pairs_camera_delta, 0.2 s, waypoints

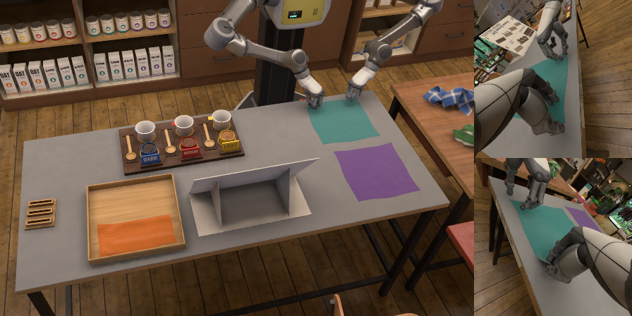R 337 -241 2121, -2 68 73, 78 48 -41, 6, tips 17 39 133, 24 62 135, 7 62 135, -11 44 71. L 525 -280 2154, -6 69 72, 73 -47 50, 42, tips 12 -8 134, 25 -67 136, 7 -67 135, -11 -43 71. Base. Camera 2231, 3 -67 -74

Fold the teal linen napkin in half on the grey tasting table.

R: position x=-1 y=+1 z=+1 rotation rx=+0.0 ry=+0.1 rz=+0.1 grip=+2 thumb thumb_x=+0 thumb_y=-1 thumb_z=+0 index index_x=+0 index_y=+1 index_z=+0 middle middle_x=-1 middle_y=+1 middle_z=+0 ring ring_x=+0 ring_y=+0 ring_z=+0 | L: position x=-2 y=-1 z=-1 rotation rx=-0.2 ry=+5.0 rz=+5.6 grip=-1 thumb thumb_x=+0 thumb_y=+0 thumb_z=+0 index index_x=+0 index_y=+0 index_z=+0 middle middle_x=+0 middle_y=+0 middle_z=+0 ring ring_x=+0 ring_y=+0 ring_z=+0 | base forward=+0 left=+0 turn_left=+0.0
